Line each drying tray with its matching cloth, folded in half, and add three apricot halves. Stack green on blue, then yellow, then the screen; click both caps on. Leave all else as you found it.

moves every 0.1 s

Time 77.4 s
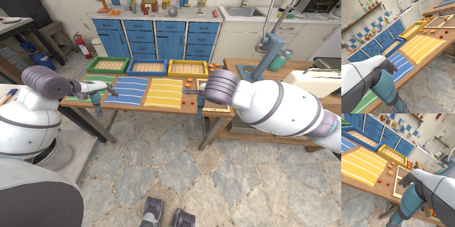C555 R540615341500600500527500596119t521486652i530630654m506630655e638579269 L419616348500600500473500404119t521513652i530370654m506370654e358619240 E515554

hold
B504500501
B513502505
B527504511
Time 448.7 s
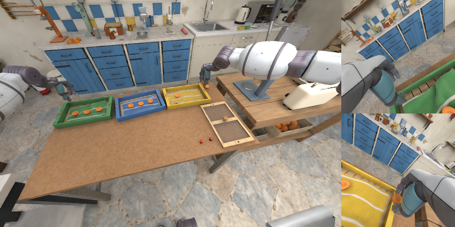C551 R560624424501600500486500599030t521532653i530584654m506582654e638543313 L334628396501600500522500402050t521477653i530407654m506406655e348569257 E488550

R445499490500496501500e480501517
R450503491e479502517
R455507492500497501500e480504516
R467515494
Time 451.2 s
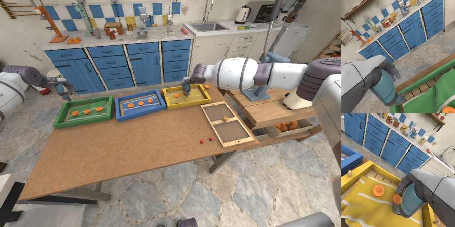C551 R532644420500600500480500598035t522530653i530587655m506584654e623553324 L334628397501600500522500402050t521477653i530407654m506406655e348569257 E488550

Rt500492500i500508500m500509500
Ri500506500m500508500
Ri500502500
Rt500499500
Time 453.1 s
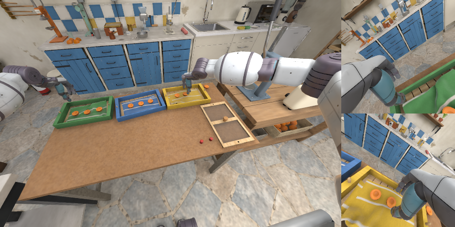C551 R532635420500600500480500598050t521523653i530593655m506593654e625549323 L334628397501600500522500402050t521477653i530407654m506406655e348569257 E488550

R514476507
R522479511500502500500
R533487517500503500500
R540495521500504500500e509496494
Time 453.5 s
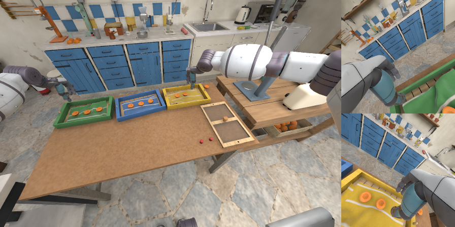C551 R541627424500600501483499599050t521523653i530593655m506593654e628546321 L334629397501600500522500402050t521477653i530407654m506406655e349569258 E488550

R546501524500505500500e508497495
R547502526500505500500e507499495
R547503525500505500500e506502495
R547503525500505500500e503502498
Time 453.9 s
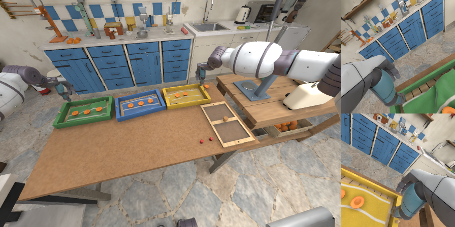C551 R559627434500600500489500599050t521523653i530593655m506593654e631545318 L334628397501600500522500402050t521477653i530407654m506406655e348569257 E488550

R544506522500505499500
R538510519500504499500
R527516514
R518521510501501500500
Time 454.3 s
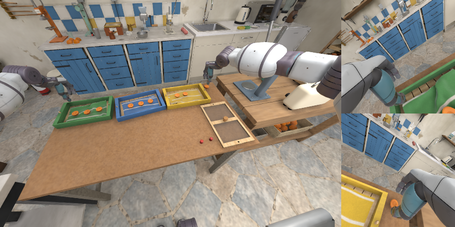C551 R574631441500600499495501600050t521523653i530593655m506593654e631547318 L334628397501600500522500402050t521477653i530407654m506406655e348569257 E488550

R510524505501501500500
R506522503
R503518502e495505504
R501516501
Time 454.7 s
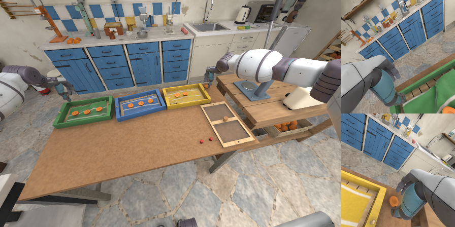C551 R577640443500600500496500600050t521523653i530593655m506593654e630551319 L334628397501600500522500402050t521477653i530407654m506406655e348569257 E488550

R500513500
R500514499
R500512500
R500511500
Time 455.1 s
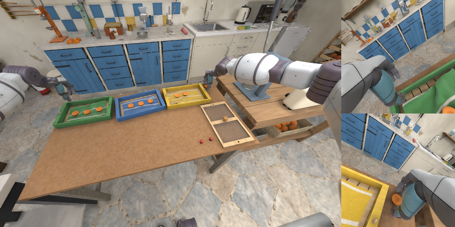C551 R577645443500600500496500600050t521523653i530593655m506593654e629554319 L334628397501600500522500402050t521477653i530407654m506406655e348569257 E488550

R500507500
R500504500
hold
hold
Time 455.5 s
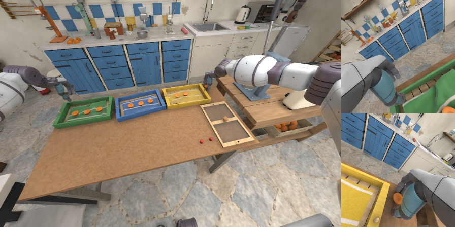C551 R577647443500600500496500600050t521523653i530593655m506593654e628555320 L334628397501600500522500402050t521477653i530407654m506406655e348569257 E488550

hold
Rt500503500i499498500m500498500
Rt500506500i499495500m500495500
Ri500495500
Rt500505500i500494500m500495500
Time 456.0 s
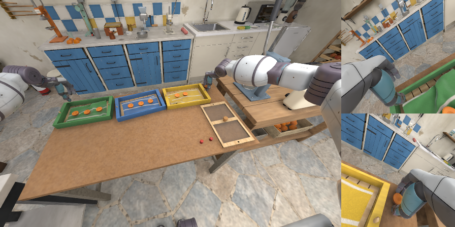C551 R577647443500600500496500600040t522528653i530588655m506589654e628555320 L334628397501600500522500402050t521477653i530407654m506406655e348569257 E488550

Rt500504500i500494500m500495500
Rt500504500i500494500m500495500
Rt499500500i500499500m500495500
Rt500499500m500495500
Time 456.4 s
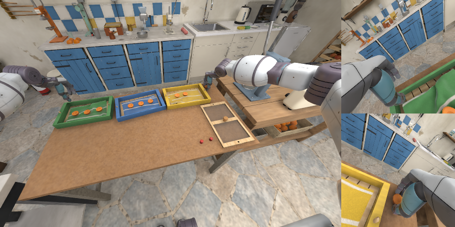C551 R577647443500600500496500600034t521529654i530585655m506582655e628555320 L334628397501600500522500402050t521477653i530407654m506406655e348569257 E488550

Rm500495500
Rt500504499i500497499m500500499
Rt500507498i500496499
Rt500506499m500501500
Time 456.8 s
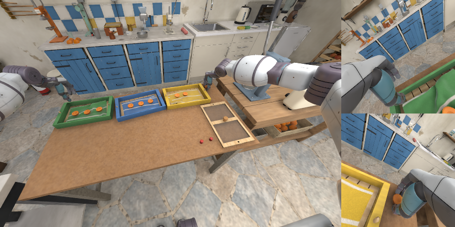C551 R577647443500600500496500600032t521531653i530584655m506582654e628555320 L334628397501600500522500402050t521477653i530407654m506406655e348569257 E488550

Rm500499500
hold
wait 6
R500498500
R500496500
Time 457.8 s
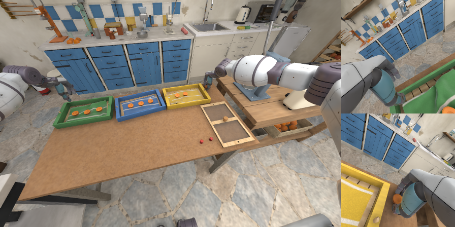C551 R577647443500600500496500600031t521531653i530584655m506582654e628555320 L334628397501600500522500402050t521477653i530407654m506406655e348569257 E488550

R500490500
R500485500
R500480500
R500478500e504488498
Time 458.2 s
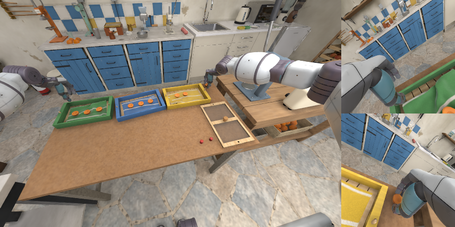C551 R577642443500600500496500600031t521531653i530584655m506582654e630553319 L334628397501600500522500402050t521477653i530407654m506406655e348569257 E488550

R499475499e505486497
R496472498e505486497
R492470495499499500500e505488497
R489470491e506487496
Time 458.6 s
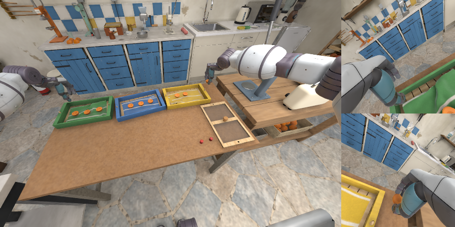C551 R576631442500600500495500600031t521531653i530584655m506582654e632547318 L334628397501600500522500402050t521477653i530407654m506406655e348569257 E488550

R481476484500497500500
R472485478500495500500
R463494472499494500500
R460499469499493500500e502497499
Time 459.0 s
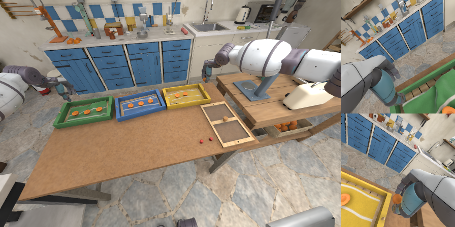C551 R566624434500600500490500599031t521531653i530584655m506582654e634545316 L334628397501600500522500402050t521477653i530407654m506406655e348569257 E488550

R461503469499493500500e502497498
R465507472499494500500
R475515480500496500500
R484524487
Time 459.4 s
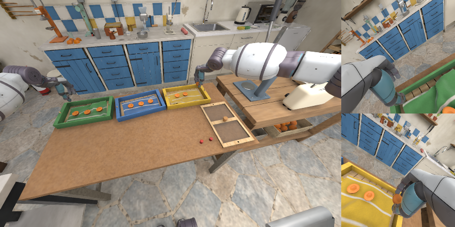C551 R552627424501600500482500598031t521531653i530584655m506582654e634545316 L334629397501600500522500402050t521477653i530407654m506406655e349569258 E488550

R492528494499499501500
R495525497e496508503
R498521498e496505503
R498516499
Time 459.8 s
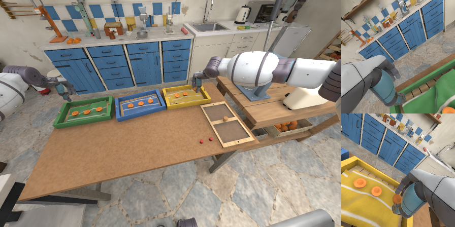C551 R549637421500600499481501598031t521531653i530584655m506582654e633549317 L334629397501600500522500402050t521477653i530407654m506406655e348569257 E488550

R499513500
R500515499
R501514500
R501512500
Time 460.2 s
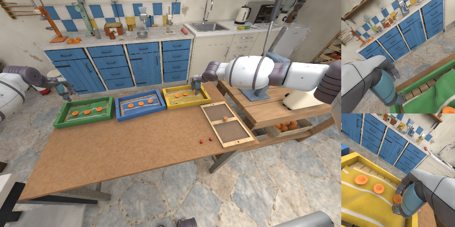C551 R549643421500600499481501598031t521531653i530584655m506582654e632552317 L334629397501600500522500402050t521477653i530407654m506406655e349569257 E488550

R500507500
R500503500
R500501500
hold
hold
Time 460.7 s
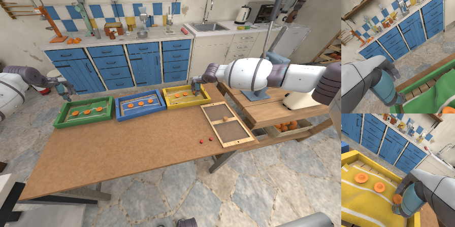C551 R549645421500600499481501598031t521531653i530584655m506582654e632553317 L334629397501600500522500402050t521477653i530407654m506406655e348569257 E488550

hold
Rt500502500
Rt500501500i500499500
Rt500500499i500501500m500501500
Rt500499500
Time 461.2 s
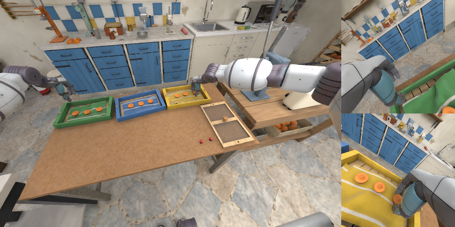C551 R549645421500600499481501598033t521530653i530584655m506582654e632553317 L334629397501600500522500402050t521477653i530407654m506406655e349569257 E488550

Ri500501500m500502500
Rt500499500i500501500
Rt500497500i500503500m500503500
Rt500494500i500507500m500508500
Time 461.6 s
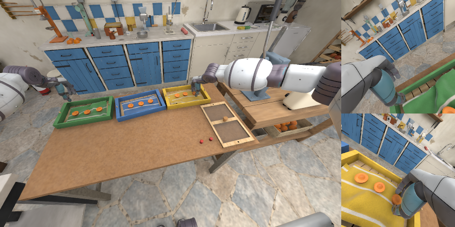C551 R549645421500600499481501598038t521528653i530587655m506585654e632553317 L334629397501600500522500402050t521477653i530407654m506406655e349569257 E488550

Rt500495500m500508500
hold
hold
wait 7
R500499500
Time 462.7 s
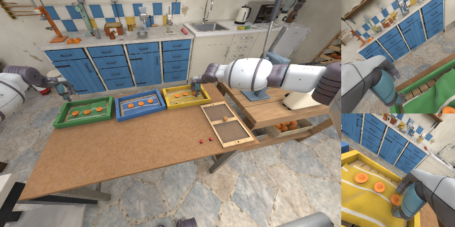C551 R549645421500600499481501598048t521524653i530592655m506592654e632553317 L334629397501600500522500402050t521477653i530407654m506406655e349569257 E488550

R500496500
R500491500
R500486500
R499482500
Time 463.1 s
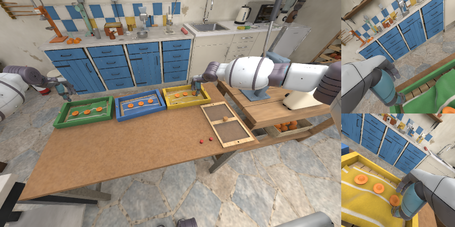C551 R549642421500600499481501598048t521524653i530592655m506592654e632552317 L334629397501600500522500402050t521477653i530407654m506406655e349569257 E488550

R497479499e502489500
R492477497e501488501
R486476495e499489502 Le499497500
R480474492e497490503
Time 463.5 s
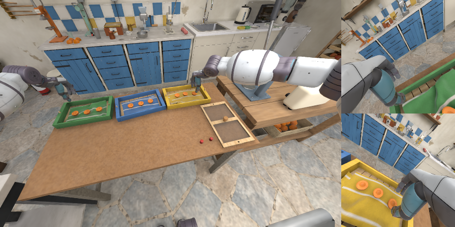C551 R547632420500600500481500598048t521524653i530592655m506592654e633547317 L334628396501600500522500402050t521477653i530407654m506406655e348569257 E488550

R474475490e494490505
R468482487e490494508
R461489485500499499500e486497511
R454495483e480499515
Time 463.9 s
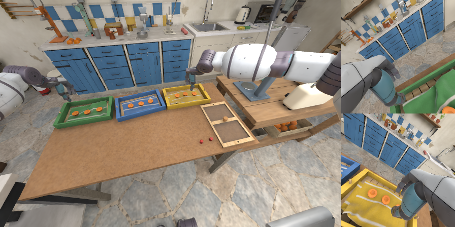C551 R534625416500600500481500598048t521524653i530592655m506592654e629545320 L334628397501600500522500402050t521477653i530407654m506406655e348569258 E488550

R449499481e478501516
R447500481e475502517
R448502480e472503518
R448502480e470502518
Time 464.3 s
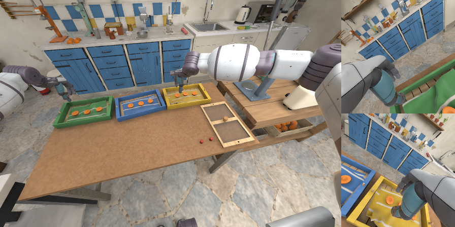C551 R514624408501600500480500598048t521524653i530592655m506592654e619545327 L334628397501600500522500402050t521477653i530407654m506406655e348568257 E488550

R449502480e469503517
R448501480e467503517
R448501480500499500500e466503516
R448502479e463504516
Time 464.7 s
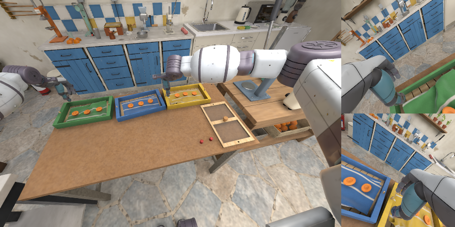C551 R493625400501600500480500598048t521524653i530592655m506592654e606546334 L334628396501600500522500402050t521477653i530407654m506406655e348569257 E488550

R448501480e461504515
R448502480e460504514
R449501481e458503513
R449501480e458504511
